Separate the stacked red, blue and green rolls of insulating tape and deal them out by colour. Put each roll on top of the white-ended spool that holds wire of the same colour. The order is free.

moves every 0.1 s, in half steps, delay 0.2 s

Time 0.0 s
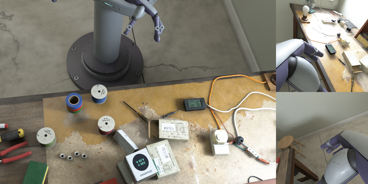C561 R439735471495566425407523527106t516488636i528615637m505616638r482616634 L538749449485566426402481503105t517512636i528385637m505384638r482384634

hold
Lm500501500
Lm500519500r501510502
Lm500542495r504541499
Lm500565476r506569479
Li500501500m500560461r505570459
Lm500538466r503544463
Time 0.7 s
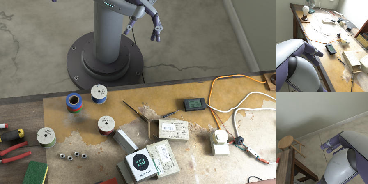C561 R439735471495566425407523527106t516488636i528615637m506616638r482616634 L538749449485566426402481503096t517512636i528385637m505413637r485409636

hold
Lr500505490
Li500501500m500501498r500503491
L496500496500502500500t500495501i499507501
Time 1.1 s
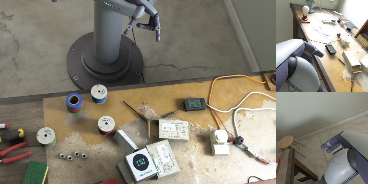C561 R439735471495566425407523527106t516488636i528615637m505616638r482616634 L538749449485566426402481503071t517512636i528386637m506463600r489467597

L491502489502504498500
L478504478504510496500t500495501
L465506464507518495500t500496501i500503501
L453508451507524491500t500490502i499509502m500502497r500501496
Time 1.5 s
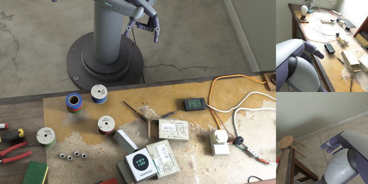C561 R439735471495566425407523527106t516488636i528615637m506616638r482616634 L537749447484567427402482505063t517508637i528392638m506463599r489469589

L442510440509528489500t500498500i500502500m500501500r500500499
L437510433511530489500t500494501i500506501m500501497r500501497
L435512431511532489500t500490501i499510500m500502495r500501495
L433514431509532489500t500503499i501496499m500499501r500500502
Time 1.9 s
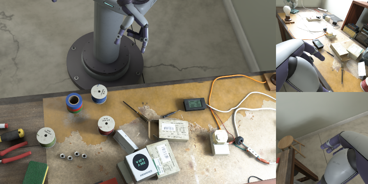C561 R439735471494566425407523527106t516488636i528615637m505616638r482616634 L525751436476572435403488522054t517502638i527398639m505465597r489469586

L433516431509534489500
L435516433511534489500
L435518431511532489500
L435522433509532491500
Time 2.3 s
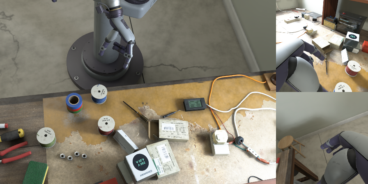C561 R439735471494566425407523527106t516488636i528615637m506616638r482616634 L510755422469580448410493544056t517503637i527395639m506464597r489470588

L435526433511532491500
L435528433511532489500
L437532433509532489500
L440536438509532491500
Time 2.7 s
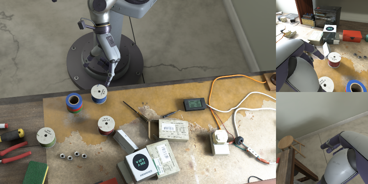C561 R439735471494566425407523527106t516488636i528615637m505616638r482616634 L496760408465586464423495563059t517505637i528394638m506464598r489470588

L447538444509530491500
L456536455507522493500
L465536466504516496500
L478528478502508498500
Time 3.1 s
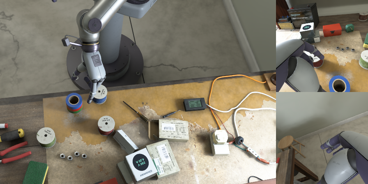C561 R439735471494566425407523527106t516488636i528615637m505616638r482616634 L483768396466591478438496579059t517505637i528394638m506464598r489470588

L485522486
L493512493
hold
L500500500
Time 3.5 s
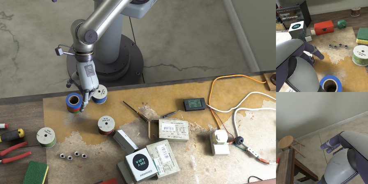C561 R439735471494566425407523527106t516488636i528615637m505616638r482616634 L478774391466592481442495582059t517505637i528394638m505464598r489470588

hold
Lt500499500i500501500
L498504504t500495500i500505500
L495508508
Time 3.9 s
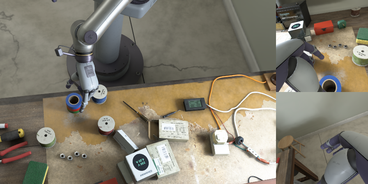C561 R439735471495566425407523527106t516488636i528615637m505616638r482616634 L478774391466592481442495582059t517505637i528394638m505464598r489470588

L493520511500502500500t500495500i500505500
L492536515t500495500i500505500
L493542513500502500500t500495500i500505500
L495538508500502500500t500495500i500505500
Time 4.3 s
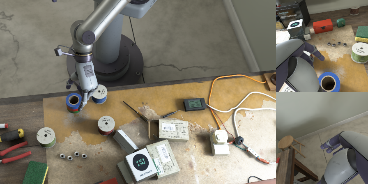C561 R439735471495566425407523527106t516488636i528615637m506616638r482616634 L477777393466592481443495582051t517499637i527399638m506464598r489470588

L498530502t500495500i500505500
L500520500t500495500i500505500
L500510500t500496500i500505500
Lt500496500i500505500
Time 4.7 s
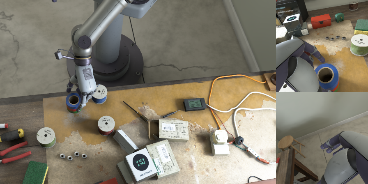C561 R439735471495566425407523527106t516488636i528615637m506616638r482616634 L477785394466592482444495583042t517493637i526405638m506464598r489470588

Lt500496500i500505500
L500500500t500496500i500505500
Lt500496500i500505500
Lt500496500i500505500
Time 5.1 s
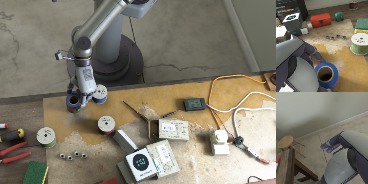C561 R439735471495566425407523527106t516488636i528615637m506616638r482616634 L477786394466592482444496582034t517489637i526411638m506464598r489470588

Lt499500500i500501500
Lt500495500i500506500m500501498r500500498
Lt500490499i499510498m500502495r500502495
Lt501487499i499513498
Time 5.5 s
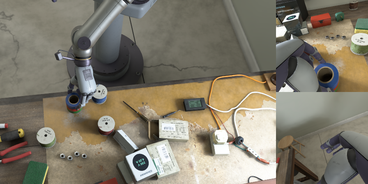C561 R439735471495566425407523527106t516488636i528615637m505616638r482616634 L477786394466592482444496582032t516487637i526414638m506464598r489470588

Lm500502495r500501495
Lt502485499i499514498m500502495r500501495
L500498500m500502495r500501495
L502488500m500502495r500501495
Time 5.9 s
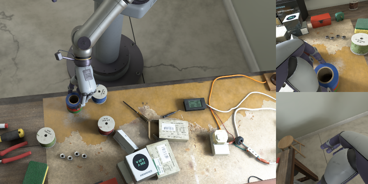C561 R439735471495566425407523527106t516488636i528615637m506616638r482616634 L477786394466592482444495582029t516486637i526415638m506466592r489471583

L506478503m500501495r500501495
L513468507500498500500m500501495r500501495
L523466514500496500500m500501495r500501495
L536470522500494500500m500501495r500500496
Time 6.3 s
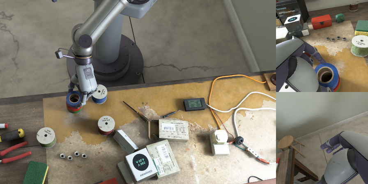C561 R439735471495566425407523527106t516488636i528615637m506616638r482616634 L478782395466592481443496582027t516486637i526415638m505468586r489472576

L549480527500492500500
L561490532500492500500t503486498m500500497r500499498
L565498537502492500500
L559506534502492500500
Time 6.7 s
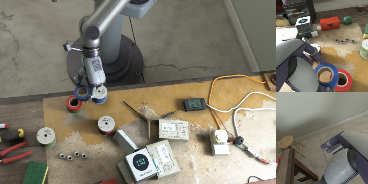C561 R439735471495566425407523527106t516488636i528615637m505616638r482616634 L486777400467592479439496579027t516486637i526415638m505469581r489473572

L548510525500494498500
L529512515500496498500
L515512508
hold
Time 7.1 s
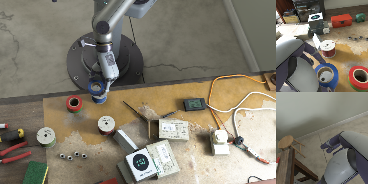C561 R439735471495566425407523527106t516488636i528615637m506616638r482616634 L498778406468592478436496577027t517486637i526415638m506469580r489472571

hold
hold
L502506498
L506512497
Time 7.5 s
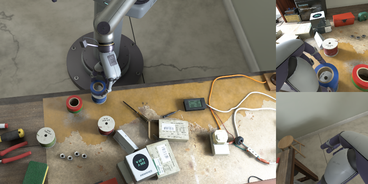C561 R439735471495566425407523527106t516488636i528615637m506616638r482616634 L499779407468592478435495576027t517486637i526415638m505469580r489472571

L506514497
L502512498
L500510498
L500508500
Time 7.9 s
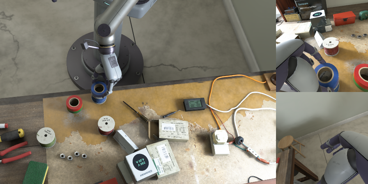C561 R439735471495566425407523527106t516488636i528615637m506616638r482616634 L500782406468592478435495576027t517486637i526415638m506469580r489472571

hold
hold
hold
hold
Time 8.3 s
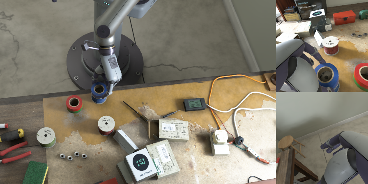C561 R439735471495566425407523527106t516488636i528615637m506616638r482616634 L500783406468592478435496576027t517486637i526415638m506469580r489472571

hold
hold
hold
hold
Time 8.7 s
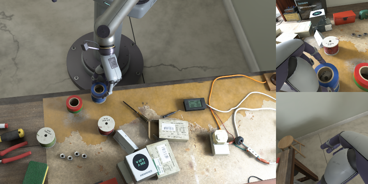C561 R439735471495566425407523527106t516488636i528615637m505616638r482616634 L500783406468592478435496576027t517486637i526415638m505469580r489472571

hold
hold
hold
hold
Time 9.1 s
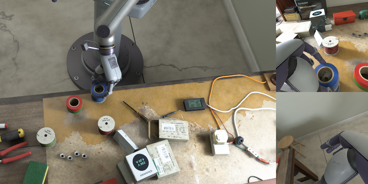C561 R439735471495566425407523527106t516488636i528615637m506616638r482616634 L500783406468592478435496576027t517486637i526415638m505469580r489472571

L500500498t501490499i499510498m500499499
Lt501497500i500503500m500500499
L500500500t500501500i500499500m500500501
Lt500501500i500499500m500500501
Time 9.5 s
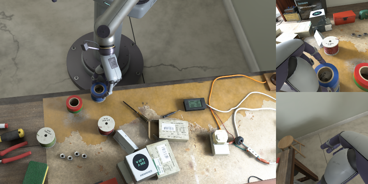C561 R439735471495566425407523527106t516488636i528615637m505616638r482616634 L500783406468592478435496576027t517486637i526415638m505468579r489472571

Lt500502500i500498500
Lt500502500i500498500
Lt500506500i501493500m500500504r500500504
L500494500t500510500i501488500m500498510r500499510
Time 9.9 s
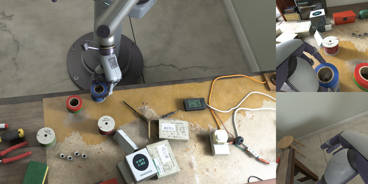C561 R439735471495566425407523527106t516488636i528615637m505616638r482616634 L500783406468592478435496576031t517488637i526413638m505468580r489472571

L498486500t500513500i502486500m500498510r500499512
L494476495500504500500t500509500m500497510r500498510
L489466493500508500500m500497509r500498508
L477462488500510502500t500501500m500497508
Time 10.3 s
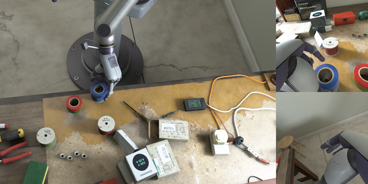C561 R439735471495566425407523527106t516488636i528615637m505616638r482616634 L500781406468592478435496576049t517499637i527400638m505467589r489471581

L462470480500514502500r500499504
L451484473500518502500
L441494468500520502500
L437504465498520502500
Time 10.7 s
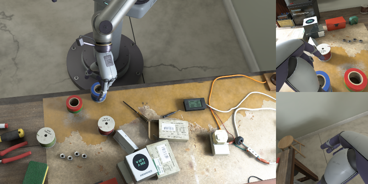C561 R439735471494566425407523527106t516488636i528615637m506616638r482616634 L493774403465592481443495582055t517502637i527397638m505464598r489470588

L443514470498518502500
L452522475500516502500
L468530483500512502500
L481532490500508502500
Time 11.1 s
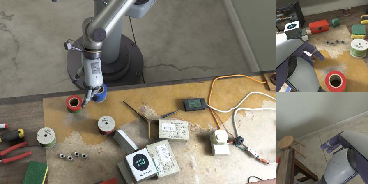C561 R439735471494566425407523527106t516488636i528615637m505616638r482616634 L481775396462592486455495589055t517502637i527397638m506464598r489469588

L490524495
L496516498
hold
hold
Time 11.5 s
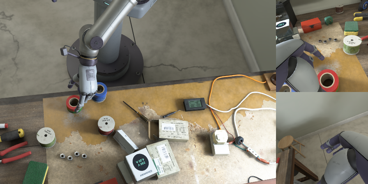C561 R439735471495566425407523527106t516488636i528615637m506616638r482616634 L477781394461591488460495591055t517502637i527397638m506464598r489469588

hold
L502510500t500495500i500505500
L502520500
L502532502t500495500
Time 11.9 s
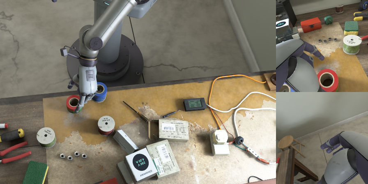C561 R439735471495566425407523527106t516488636i528615637m505616638r482616634 L477782394461591488459495591055t517502637i527397638m505464598r489469588

L500538502t500495500i500504500
L500530500t500495500i500505500
L500518500t500495500
L500508500t500496500i500505500
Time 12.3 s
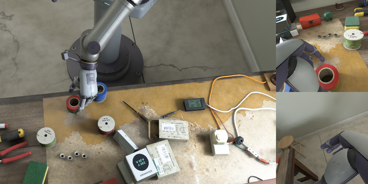C561 R439735471495566425407523527106t516488636i528615637m506616638r482616634 L477789394461591488459495591045t517495637i527403638m505464598r489469588

Lt500496500i500505500
Lt500496500i500505500
Lt500496500i500505500
Lt500496500i500505500
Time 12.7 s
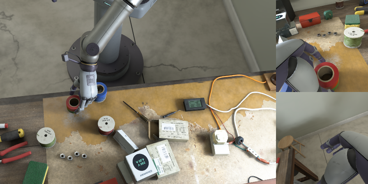C561 R439735471495566425407523527106t516488636i528615637m505616638r482616634 L477790394461591488459495591037t517490637i526409638m506464598r489469588

Lt500496500i500505500
Lt500501500i500501500
Lt500496500i500504500m500500499r500500499
Lt500491500i499509499m500502495r500501495
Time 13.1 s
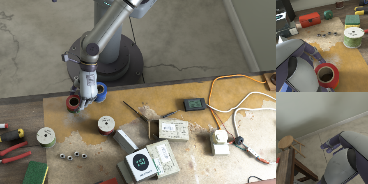C561 R439735471495566425407523527106t516488636i528615637m506616638r482616634 L477790394461591488459495591032t517487637i526413638m505464598r489469588

Lt501486499i499513498
Lm500502495r500501495
Lt502486498i499514497m500502495r500501495
L500494500m500502495r500501495
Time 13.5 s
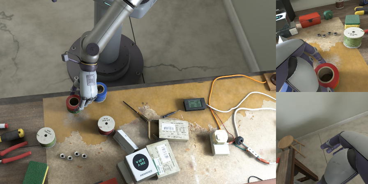C561 R439735471495566425407523527106t516488636i528615637m506616638r482616634 L477790394461591488459495591029t516486637i526415638m506465594r489470584

L500484498i499514498m500502495r500501495
L504468496498498500500m500501495r500501495
L513454491500494500500m500501495r500501495
L526450485500492500500m500501495r500501495
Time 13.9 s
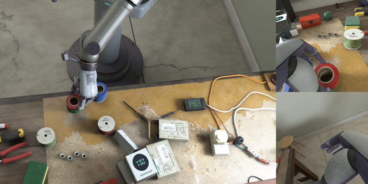C561 R439735471495566425407523527106t516488636i528615637m506616638r482616634 L477788394461591488459495591028t516486637i526415638m506468588r489471578

L541458476500490500500m500501495r500500495
L554470467500488500500
L567484459500486500500m500500496
L575494451500484500500
